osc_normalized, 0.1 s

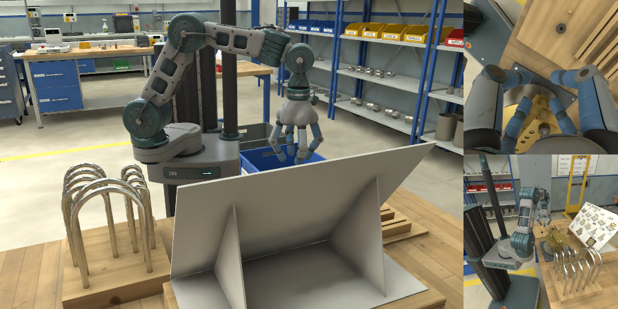R 283 350 173, 0 -1 -100, 99 14 0, 47, tips 0 -33 157, 34 0 157, 0 33 157, -34 0 158. Base. Camera 1240 204 561, -93 -3 -37, -2 100 -2

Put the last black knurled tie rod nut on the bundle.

[-0.056, 0.124, -0.112, 0.001, 0.004, 0.311, 0.41, 0.000, 0.000, 0.000, 0.000, 0.000, 0.000, 0.000, 0.000, 0.000, 0.000, 0.000, 0.000, 0.000, 0.000, 0.000]
